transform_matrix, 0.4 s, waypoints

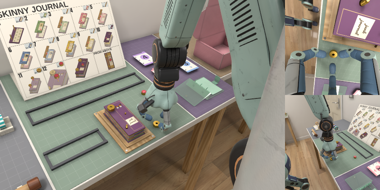R 344 -118 24, 0 0 -100, 96 -29 0, 35, tips 0 -26 133, 22 13 133, -22 13 132. Base. Camera -40 278 582, 59 -50 -64, -59 -80 7
matrix: 0.294 0.956 0.001 0.344 0.956 -0.294 -0.002 -0.118 -0.001 0.002 -1.000 0.024; gripper: 0.035; thumb: 0.000 -0.026 0.133; index: 0.022 0.013 0.133; middle: -0.022 0.013 0.132
base: 0.000 0.000 0.000

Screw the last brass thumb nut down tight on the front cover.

matrix: 0.296 0.955 0.002 0.347 0.955 -0.296 -0.003 -0.118 -0.002 0.002 -1.000 0.000; thumb: 0.000 -0.025 0.133; index: 0.022 0.013 0.132
